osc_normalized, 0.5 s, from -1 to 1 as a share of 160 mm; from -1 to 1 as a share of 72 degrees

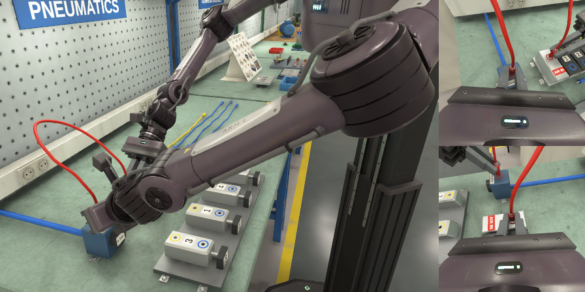R 561 -150 77, 54 60 -59, 75 -66 0, 12. L 630 -12 96, 39 -71 -59, -88 -48 0, 12. Base. Camera 569 570 510, -29 -85 -43, -94 33 0

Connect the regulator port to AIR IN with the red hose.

[-0.015, -0.011, -0.079, -0.016, 0.010, -0.007, 0.99, -0.010, 0.013, -0.078, 0.015, 0.006, 0.008, 0.99, 0.000, 0.000, 0.000]
